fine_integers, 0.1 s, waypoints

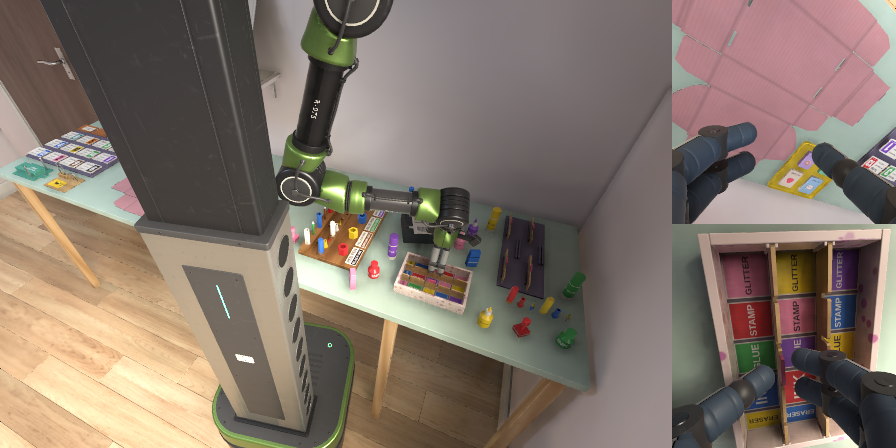R 127 -453 59, -15 3 -99, -97 19 15, 12, tips 0 -15 146, 12 14 146, -12 14 146. L 378 429 280, 17 23 -96, -28 94 17, 39, tips 0 29 145, 12 -27 146, -12 -27 146. Base. Camera -550 -319 792, 72 16 -67, 20 -98 -1
12659,-45334,5923,19264,-23465,-1761,1239,0,-1537,14557,1151,1381,14634,-1152,1443,14640,37800,42866,27963,-3921,28982,2987,3905,0,2873,14522,1151,-2743,14610,-1151,-2743,14610,0,0,0

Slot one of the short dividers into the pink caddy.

13335,-46992,7888,23273,-19179,-1430,1218,0,-1532,14528,1152,1373,14650,-1151,1365,14655,37797,42840,27972,-4013,28973,3033,3920,0,2899,14527,1151,-2778,14617,-1151,-2778,14617,-35,2,0
